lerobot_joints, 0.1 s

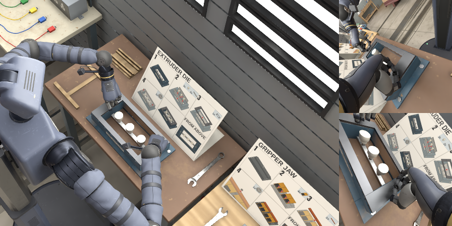R joints 18 62 -45 123 42 -51 22, 425 -200 922, 0 0 -100, 84 54 0, 5, tips 18 33 106, 19 61 108, 7 44 63, -10 42 56, -22 41 51. L joints 47 36 -63 97 89 -76 -67, 428 97 921, 1 0 -100, 42 91 1, 4, tips 18 -33 106, 18 -60 107, 7 -44 64, -10 -42 57, -21 -41 52. Torso joints 799. Base. Camera -144 -776 2677, 37 33 -87, 74 -67 6
{"right_j1.pos": 17.9, "right_j2.pos": 61.9, "right_j3.pos": -44.8, "right_j4.pos": 123.4, "right_j5.pos": 42.0, "right_j6.pos": -50.8, "right_j7.pos": 22.2, "right_grip.pos": 5, "right_thumb_x.pos": 17.8, "right_thumb_y.pos": 32.5, "right_thumb_z.pos": 106.1, "right_index_x.pos": 18.8, "right_index_y.pos": 60.6, "right_index_z.pos": 108.3, "right_middle_x.pos": 6.7, "right_middle_y.pos": 44.3, "right_middle_z.pos": 63.4, "right_ring_x.pos": -10.1, "right_ring_y.pos": 41.9, "right_ring_z.pos": 56.4, "right_little_x.pos": -21.6, "right_little_y.pos": 41.3, "right_little_z.pos": 51.3, "left_j1.pos": 47.1, "left_j2.pos": 35.9, "left_j3.pos": -63.3, "left_j4.pos": 96.7, "left_j5.pos": 89.0, "left_j6.pos": -76.3, "left_j7.pos": -66.5, "left_grip.pos": 5, "left_thumb_x.pos": 17.9, "left_thumb_y.pos": -32.7, "left_thumb_z.pos": 106.0, "left_index_x.pos": 18.1, "left_index_y.pos": -60.2, "left_index_z.pos": 107.4, "left_middle_x.pos": 6.7, "left_middle_y.pos": -44.1, "left_middle_z.pos": 64.1, "left_ring_x.pos": -9.7, "left_ring_y.pos": -41.6, "left_ring_z.pos": 57.0, "left_little_x.pos": -21.5, "left_little_y.pos": -40.9, "left_little_z.pos": 52.2, "t1.pos": 799.3, "forward.pos": 0.0, "left.pos": 0.0, "turn_left.pos": 0.0}

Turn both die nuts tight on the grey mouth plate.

{"right_j1.pos": 10.7, "right_j2.pos": 53.5, "right_j3.pos": -39.0, "right_j4.pos": 128.4, "right_j5.pos": 20.2, "right_j6.pos": -69.2, "right_j7.pos": 50.2, "right_grip.pos": 0, "right_thumb_x.pos": 17.9, "right_thumb_y.pos": 38.7, "right_thumb_z.pos": 103.8, "right_index_x.pos": 20.0, "right_index_y.pos": 51.4, "right_index_z.pos": 104.0, "right_middle_x.pos": 6.7, "right_middle_y.pos": 44.5, "right_middle_z.pos": 63.0, "right_ring_x.pos": -10.5, "right_ring_y.pos": 42.2, "right_ring_z.pos": 55.9, "right_little_x.pos": -21.3, "right_little_y.pos": 41.5, "right_little_z.pos": 50.8, "left_j1.pos": 52.6, "left_j2.pos": 28.9, "left_j3.pos": -67.4, "left_j4.pos": 87.6, "left_j5.pos": 94.2, "left_j6.pos": -90.2, "left_j7.pos": -88.2, "left_grip.pos": 0, "left_thumb_x.pos": 18.0, "left_thumb_y.pos": -39.5, "left_thumb_z.pos": 102.9, "left_index_x.pos": 19.2, "left_index_y.pos": -53.1, "left_index_z.pos": 104.2, "left_middle_x.pos": 6.7, "left_middle_y.pos": -44.9, "left_middle_z.pos": 62.8, "left_ring_x.pos": -10.5, "left_ring_y.pos": -42.3, "left_ring_z.pos": 56.5, "left_little_x.pos": -21.4, "left_little_y.pos": -41.6, "left_little_z.pos": 50.8, "t1.pos": 798.9, "forward.pos": -0.1, "left.pos": 0.0, "turn_left.pos": 0.0}
